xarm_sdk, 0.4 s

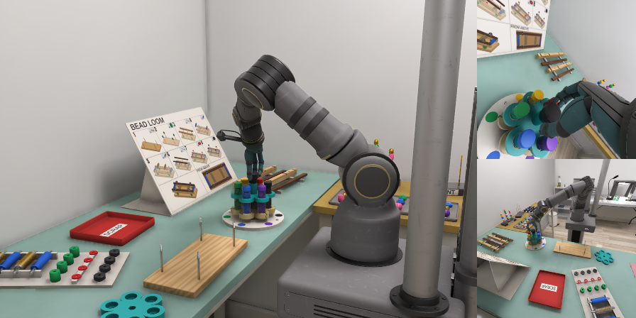R 443 -310 139, 2 2 -100, 11 -99 -2, 44, tips 13 11 104, 18 68 106, 3 68 106. Base. Camera -102 894 501, 43 -87 -23, -90 -44 -1
arm.set_servo_cartesian([442.7, -309.9, 138.9, -178.7, -1.1, 6.1])
arm.set_gripper_position(465)
arm.move_thumb(13.0, 11.1, 104.5)
arm.move_index(17.8, 67.7, 105.5)
arm.move_middle(3.1, 67.9, 105.6)
base.move(0.0, 0.0, 0.0)

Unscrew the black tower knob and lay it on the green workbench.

arm.set_servo_cartesian([444.6, -310.2, 141.5, -179.8, -0.3, -50.9])
arm.set_gripper_position(464)
arm.move_thumb(13.6, 11.5, 104.4)
arm.move_index(17.5, 68.2, 105.5)
arm.move_middle(3.1, 67.9, 105.5)
base.move(0.1, 0.1, 0.0)
